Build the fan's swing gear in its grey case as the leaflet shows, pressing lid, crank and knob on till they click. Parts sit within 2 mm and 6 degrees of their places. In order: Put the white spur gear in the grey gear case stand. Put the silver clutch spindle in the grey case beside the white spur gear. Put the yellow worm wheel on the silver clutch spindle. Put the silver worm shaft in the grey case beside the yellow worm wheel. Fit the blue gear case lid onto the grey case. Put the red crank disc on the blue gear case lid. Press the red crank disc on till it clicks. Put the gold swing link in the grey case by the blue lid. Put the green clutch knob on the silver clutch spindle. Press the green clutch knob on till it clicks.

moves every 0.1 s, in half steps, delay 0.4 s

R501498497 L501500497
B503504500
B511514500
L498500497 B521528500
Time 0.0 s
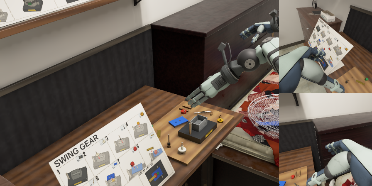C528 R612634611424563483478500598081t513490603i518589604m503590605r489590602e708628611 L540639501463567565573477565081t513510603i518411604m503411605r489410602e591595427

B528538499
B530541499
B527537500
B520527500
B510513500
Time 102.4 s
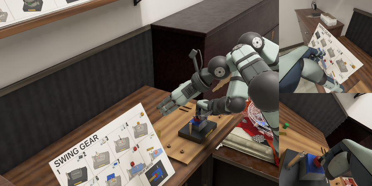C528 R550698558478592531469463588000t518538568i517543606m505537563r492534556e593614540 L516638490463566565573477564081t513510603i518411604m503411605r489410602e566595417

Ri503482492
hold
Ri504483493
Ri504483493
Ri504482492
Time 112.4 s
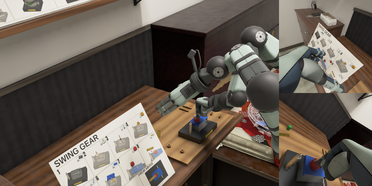C528 R549694557476594525457466584000t518536568i516533602m505537563r492534556e600605541 L515639490464567565573477564081t513510603i518411604m503411605r489410602e566595417

R505500504500448500500
R505500504500448500500
R503500505500448500500e573524642
R503500505503450501500e583532630
R503498505503452501500
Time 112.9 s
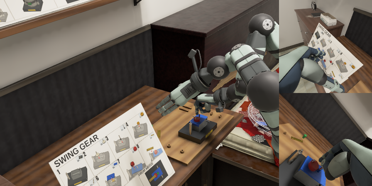C528 R549693557467594512425466556000t518537568i514540604m505537563r492534556e609600559 L515639490464567565573477564081t513510603i518411604m503411605r489410602e566595417

R501498502500456500500
R500498500500462500500
R500498500501476502500
hold
hold
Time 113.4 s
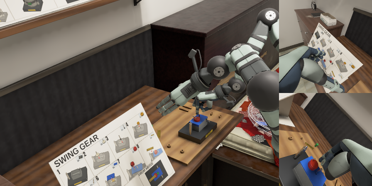C528 R550694558465594498408466519000t518537568i514540604m505537563r492534556e629609590 L515639490464567565573477564081t513510603i518411604m503411605r489410602e566595417

hold
hold
hold
hold
hold
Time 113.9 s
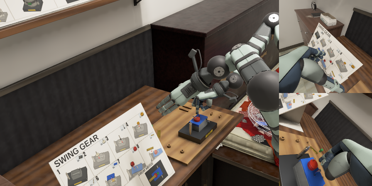C528 R549694558465593493406465505000t518537568i514540604m505537563r492534556e633612595 L515639490463567565573477564081t513510603i518411604m503411605r489410602e566595417

hold
R504510495
R508518493
R507520496
R505514497
R503508498
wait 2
